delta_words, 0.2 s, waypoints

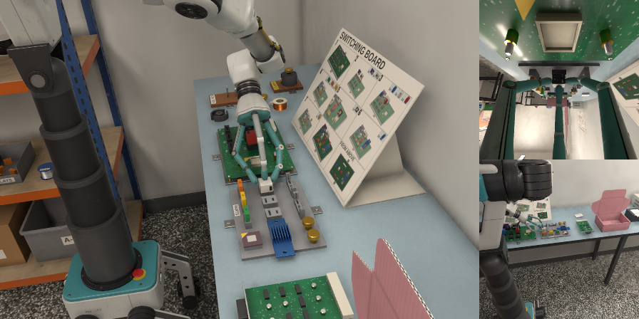R 4 582 843, 10 63 -77, 90 -39 -20, 19, tips 0 -24 199, 19 11 200, -2 1 198. Base. Camera 616, -5 53 84, 100 9 0

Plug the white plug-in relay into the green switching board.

R left 1 up 10 away 5 tipaway 0 open 13t500493500i505503500m489506501 B500500500
